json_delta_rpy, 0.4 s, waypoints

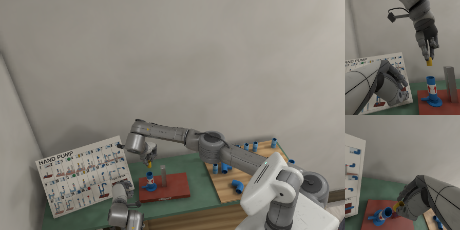R 799 -30 215, -1 0 -100, 48 -87 -1, 13, tips 16 36 135, 26 64 136, 7 67 136, -11 45 64. L 767 105 139, 37 -58 -72, -86 8 -51, 12, tips 16 -37 134, 26 -64 135, 6 -65 135, -11 -44 71. Base. Camera -209 504 1300, 67 -46 -58, -60 -80 -6

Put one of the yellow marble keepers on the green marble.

{"right": {"position": {"x": 4.4, "y": 3.1, "z": -38.6}, "rotation": {"roll": 0.1, "pitch": -0.9, "yaw": 0.2}, "grip": 0.00, "thumb": {"thumb_x": 0.8, "thumb_y": 7.9, "thumb_z": -2.0}, "index": {"index_x": -1.1, "index_y": -5.1, "index_z": -1.4}, "middle": {"middle_x": -0.1, "middle_y": -3.6, "middle_z": -1.3}, "ring": {"ring_x": 0.0, "ring_y": 0.0, "ring_z": -1.0}}, "left": {"position": {"x": -0.2, "y": -1.0, "z": 0.3}, "rotation": {"roll": 0.1, "pitch": 0.0, "yaw": 0.0}, "grip": 0.12, "thumb": {"thumb_x": -0.2, "thumb_y": 0.2, "thumb_z": 0.0}, "index": {"index_x": 0.0, "index_y": -0.2, "index_z": 0.1}, "middle": {"middle_x": 0.0, "middle_y": -0.2, "middle_z": 0.1}, "ring": {"ring_x": 0.0, "ring_y": 0.1, "ring_z": -0.7}}}
